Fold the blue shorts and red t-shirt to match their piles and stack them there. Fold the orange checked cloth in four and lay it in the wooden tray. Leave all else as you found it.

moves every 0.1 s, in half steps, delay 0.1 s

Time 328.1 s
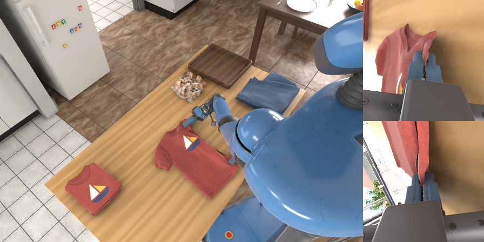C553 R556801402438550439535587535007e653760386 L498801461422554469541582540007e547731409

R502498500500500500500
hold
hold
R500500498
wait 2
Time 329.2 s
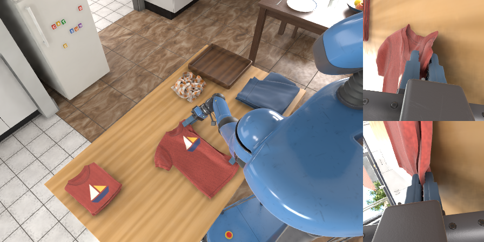C553 R556800401438550439536587535007e653760386 L498800460422554469541582540022e547731408

R497490495 L495490495
R496490497500500500520 L495492493500500502511
R496490497 L497490495
R497490495 L497490495
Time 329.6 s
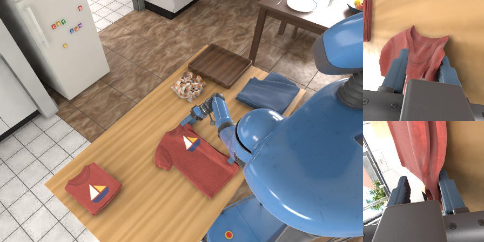C553 R555797401438550439536587535046e653760386 L497798460422554469541582540046e547735404

hold
L498498498
hold
L502500500
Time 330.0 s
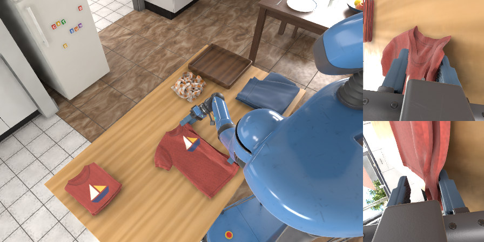C553 R555797400438550439536587535046e653760386 L496797459422554469541582540046e547736403

R505500505 L506500503
R511500510 L511500508
R514498514502500498500 L516498512
R518498517 L522496517502502498500
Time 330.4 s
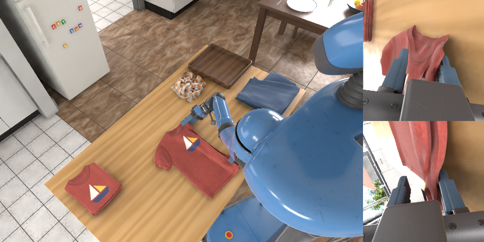C553 R557797401438550439536587535046e653760385 L498797460422554469540582540046e547735404

R520498519502500498500 L524498518505502497500
R520498519505500497500 L524496516505502497500
R518496519505500497500 L522494513505502497500
R515494520505500495500 L523494511505502497500
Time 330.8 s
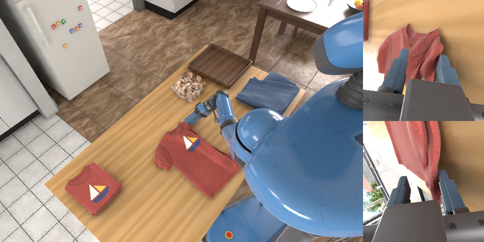C553 R561796406439553441538585537046e653760385 L503796464422556472543580542046e549733406

R515492520507500495500 L525492512507502495500
R516490518507502495500 L523490511509502495500
R514486516509502493500 L523486509509502493500
R512484518511502492500 L523486509509502493500
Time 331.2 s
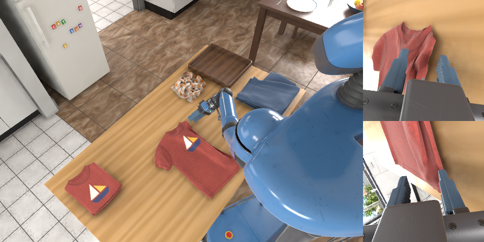C553 R564794410441558444541581541046e653760384 L508794466424561476546576546046e551735404

R510486516509502493500 L517486507509502493500
R507490511507502495500 L512490504507500495500
R503496505
L502498500
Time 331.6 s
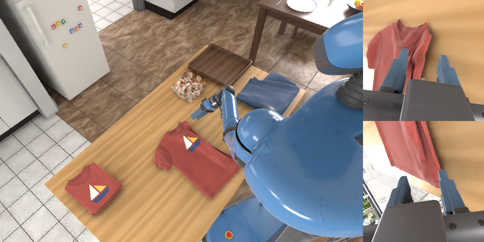C553 R566791413443564449546576545046e653760384 L512792468427565480550571550046e552738401

hold
hold
R502498502 L497492492505498495505
R501498504498498500500 L495482481512494490513
R501500506 L490474468516490484500
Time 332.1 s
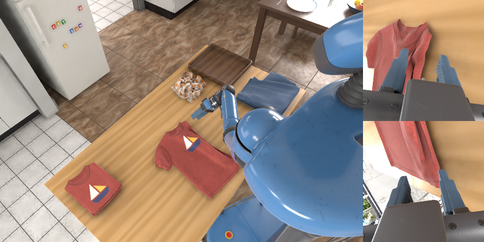C553 R567792414443564449546577545046e653760384 L512791467428567481551569551046e552739399

R501500508498498498500 L490466460519488480512
R501500510 L488468454519488479500
R497500510500498498500 L489474450519490480506
R495500509 L492484446517492482500
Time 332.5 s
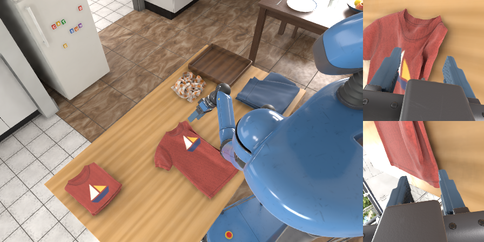C553 R567792415445564447546577545046e651760386 L510784459440579486555553564066e548747388

R491498509 L492492444514496484507
R486500512 L489496436514498484500
R480500513500500498497 L488500430514498486506
R473500516503500496500 L486500425514498486500
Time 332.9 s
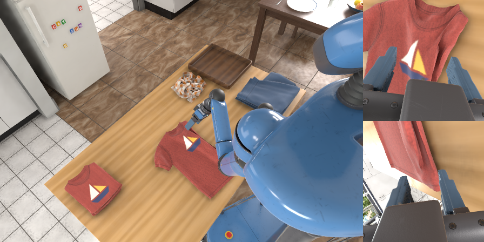C553 R565792418445564446546576545046e649760389 L507782446452588495559537572079e546754373

R469500520505500497500 L487500421514498488505
R465500521505500497500 L490500418512500488500
R462500525505500495500 L494500416512500488503
R458502526505500495500 L497500419512498490500
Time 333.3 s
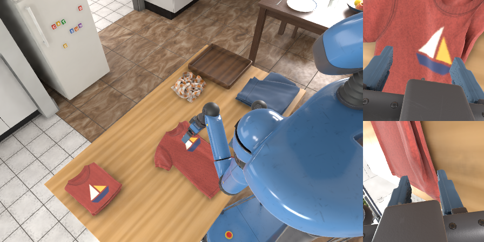C553 R558792422447567448548574547043e643760395 L505782428462592505562522575090e547759355

R456502526505500495500 L501500421510498489500
R454500526507500495500 L509502424508500489500
R448500527507500495497 L518504428508500489500
R437502529507500495500 L529512425506500489500
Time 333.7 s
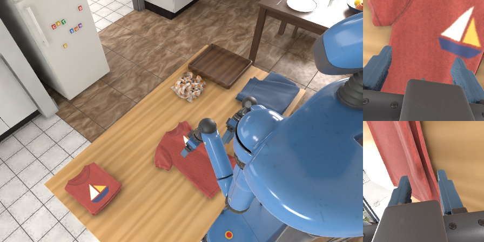C553 R548792428451571450551570550043e635759402 L505782411470595512563510577093e553760337

R427502532507502495500 L535520424504498488500
R426502522505502495500 L538526431502498488500
R432506508505500495500 L536528445499500490500
R453512491 L527522467
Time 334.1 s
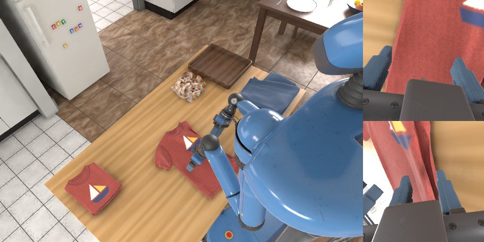C553 R532793434454575454554566553040e622754411 L513786394479596516563501578093e563757320

R472516484 L514514486
R488512488 L507506495
hold
hold
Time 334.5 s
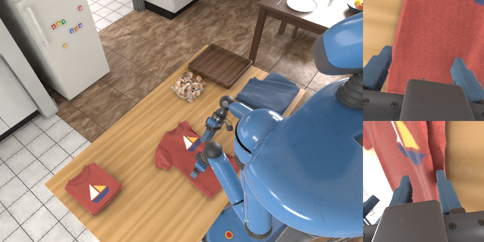C553 R525796432455577454555564554040e616752412 L517789390481597515563500578093e567754314

hold
R500502500
R500506498
R498508498
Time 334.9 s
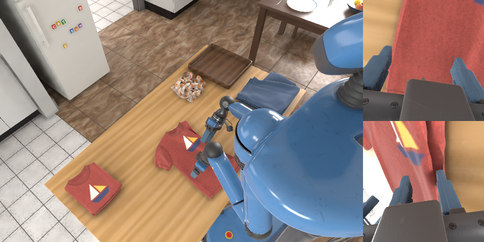C553 R525796432455577455555564554040e617752412 L517789390481597515563500578093e567754314

R499510496
R497510495502502502500
R495510495
R495506495500500500500
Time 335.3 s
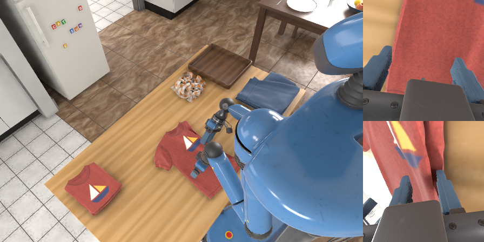C553 R524799431453576455554564554040e617753412 L517789390481597515563500578093e567754314

R497504495
hold
hold
R500500500
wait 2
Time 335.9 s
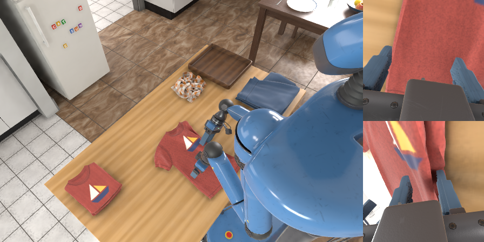C553 R523799430454576455554564554040e617753412 L517789390481597515563500578093e567754314

hold
R500502500
R500504500
hold
R500502502
R501502504
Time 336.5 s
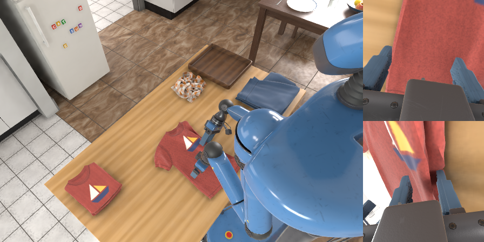C553 R523800430454576455554564554040e617753412 L517789390481597515563500578093e567754314

R503500505
R505500505
R505500505
R505500505
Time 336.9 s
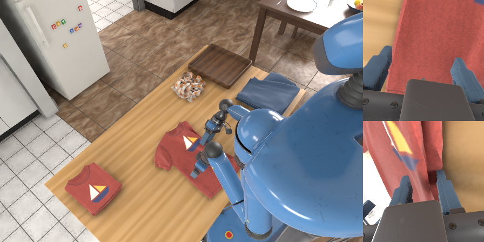C553 R524800431454576455554564554040e617753412 L517789390481597515563500578093e567754314

R507500507
R509500507
R509500507
R509498509
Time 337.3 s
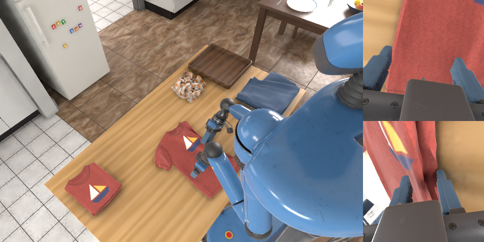C553 R526800433454576455554564554040e617753412 L517789390481597515563500578093e567754314

R511498510
R509500507
R505500507
hold
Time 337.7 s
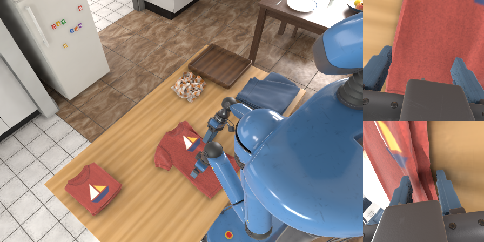C553 R528800435454576455554564554040e618753412 L517789390481597515563500578093e567754314

hold
hold
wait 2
R502494498498498500500
R505490497
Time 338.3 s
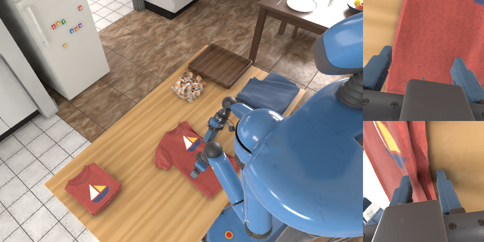C553 R528800435454576455554564554040e618753413 L517789390481597515563500578093e567754314

R505486495498500502500
R503484490495500503500
R502488488495500505500
R502494488495500505500
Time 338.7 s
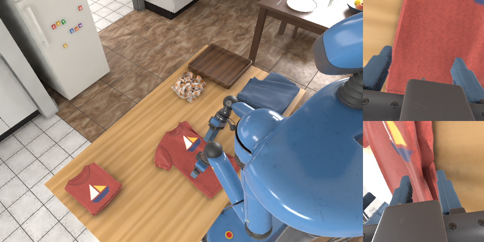C553 R529797434453574453553567552040e619753412 L517789390481597515563500578093e567754314

R500496486495500505500
R498496484495500505500
R497498481495500503500
R495500481496500501500
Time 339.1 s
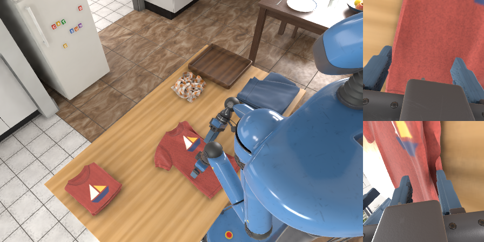C553 R529796430450571450550571550040e621754411 L517789390481597515563500578093e567754314

R492504485
R490506488
R489508490
R491508491
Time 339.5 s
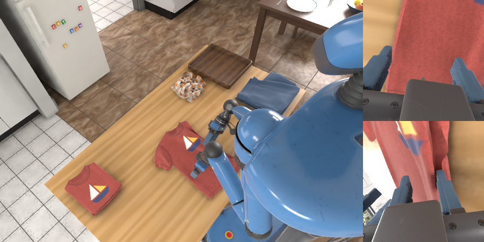C553 R526797427450570449550572549040e621754410 L517789390481597515563500578093e567754314

R493506491
R495504493
R496502497
hold
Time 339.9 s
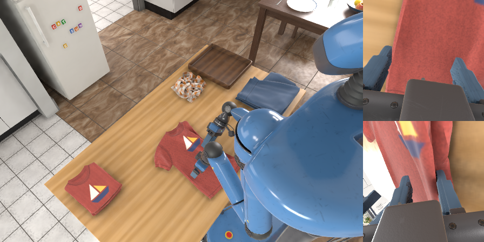C553 R525799425450570449550572549040e620754409 L517789390481597515563500578093e567754314

hold
hold
R500502500
R500504500
R500506500
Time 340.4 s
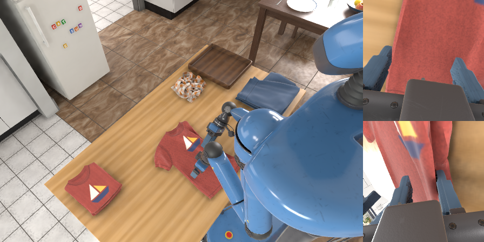C553 R525799425450570449550572549040e620754410 L517789390481597515563500578093e567754314

R500506500
R500506500
R502506500
R504506503
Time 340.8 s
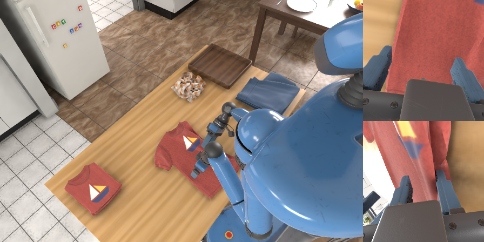C553 R525799425449570449550572549039e620754410 L517789390481597515563500578093e567754314

R505506505500500500500
R507506507
R509506507
R509506507
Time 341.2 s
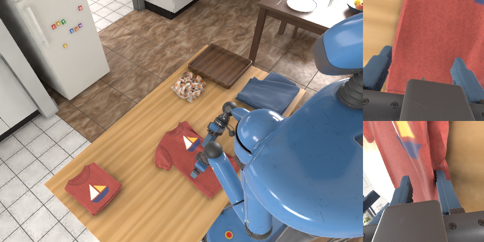C553 R526799426449569449549572549039e620754410 L517789389481597515563500578093e567754314

R509506505
R509506505
R509506507
R509506507
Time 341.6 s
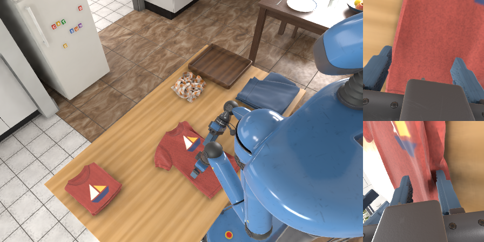C553 R527799428449569449549572549039e621754410 L517789390481597515563500578093e567754314

R509506507
R509506507
R509506505
R509506505
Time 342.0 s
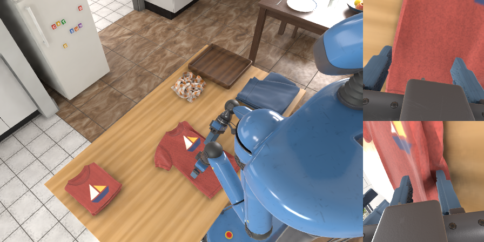C553 R529799429449569449549572549039e622755410 L517789390481597515563500578093e567754314

R507506505
R505506505
R504506503
hold
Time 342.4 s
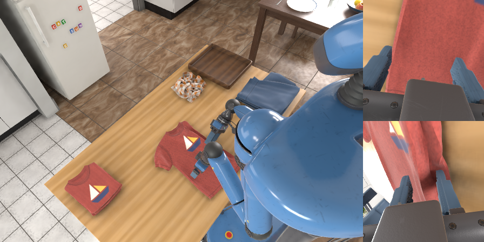C553 R530799430449569449549572549039e622755411 L517789390481597515563500578093e567754314

hold
R504506503
R507506505
R507506505
R507506505
R506502503
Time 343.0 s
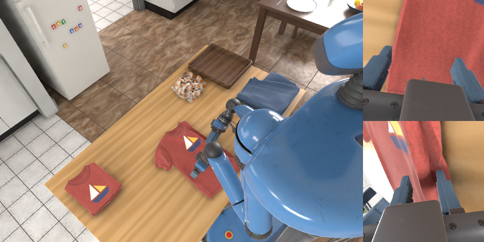C553 R530799431449569449549572549039e622755411 L517789390481597515563500578093e567754314

R504496503
R504488503
R504480503
R504470503504500499500
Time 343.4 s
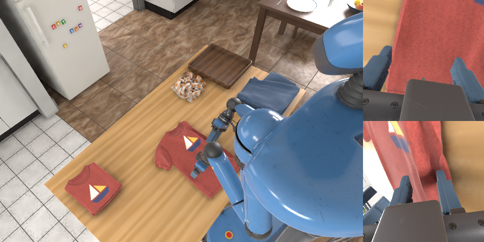C553 R531798432449570449550572549040e623755411 L517789390481597515563500578093e567754314

R502466502507500495500
R500478498
hold
R500500500
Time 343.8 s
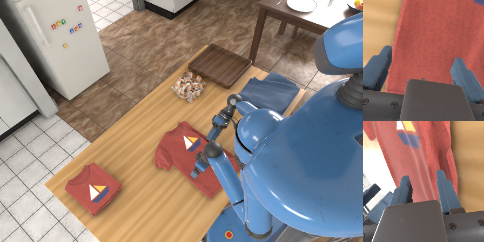C553 R532792432451572451551569551040e623755410 L517789390481597515563500578093e567754314

hold
hold
R502500502
R504500503 L502500502 B500500501
R504500503 L501500504500502500500 B500500503
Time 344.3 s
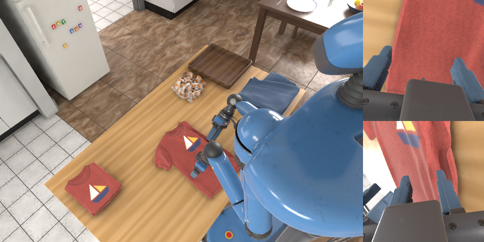C553 R532792432451572451551569551040e623755411 L517789390481597515563500578093e567754314

R505500505500502500500 L503500507 B500501504
R507498507 L505500509500502500500 B500501505
R507498507500504500500 L505500509 B500501507
R509500507 L505500509500504498500 B500500508
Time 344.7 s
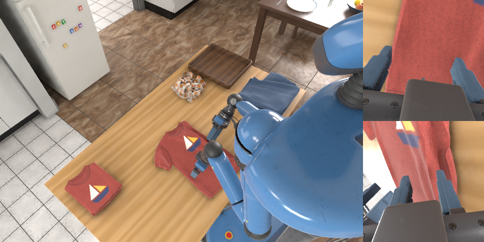C553 R532792432451572451551569551040e622755411 L517789390481597515563500577093e566755314

R513500510500504500500 L507500511 B500500508
R514500512500504500500 L508500513500504500500 B500501510
R514500512500504500500 L508500515 B499501511
R514500512500504500500 L508500515500504500500 B499501512
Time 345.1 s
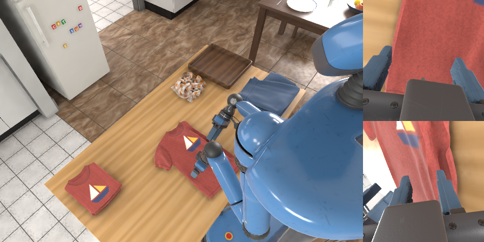C553 R532792432451572451551569551040e622756410 L517790390481597515563500577093e564755314

R516500512500506500500 L510498516500506500500 B500501513
R518500515500506500500 L510498518500506500500 B500502514
R520500517500506500500 L509500521500506500500 B500501514
R521500519500506500500 L511500522502506500500 B500501515
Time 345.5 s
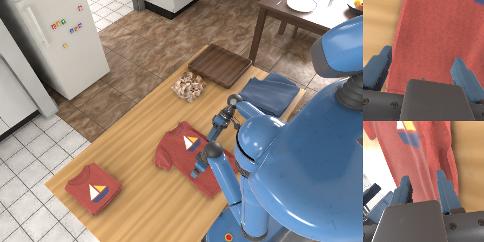C553 R532792432451572451551569551040e622756410 L517789390481597515563500578093e563756313

R521500519500506500500 L513500522502508500500 B500501517
R521500519500506500500 L513500524500508500500 B500502518
R523500520500506500500 L513500524500506500500 B500502518
R525500522500508500500 L512498526500508500500 B499502519
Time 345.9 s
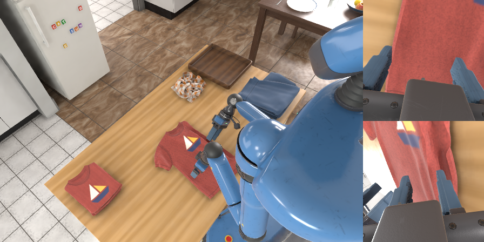C553 R532792432451572451551570551040e622757410 L517790390481597516563500577093e561757312

R525500522500508500500 L514500526500508498500 B499501520
R527500522500508500500 L516500527500508498500 B500501520
R529500522500508500500 L516498529500508500500 B500502521
R529500524500508500500 L516498531500508500500 B500502522
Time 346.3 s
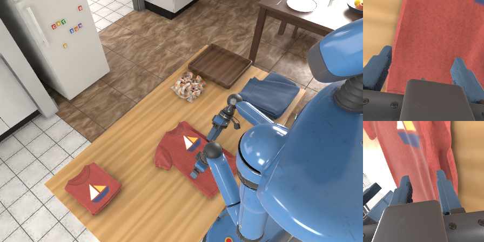C553 R532792432451572451551570551040e621758409 L517790390481597516563500578093e559758312

R527500524500510498500 L516500529500510500500 B500502522
R529500524500510498500 L516500529500510500500 B500502522
R531500527500508500500 L516500531500508500500 B499502523
R531500527500508500500 L518500533500508500500 B499502523
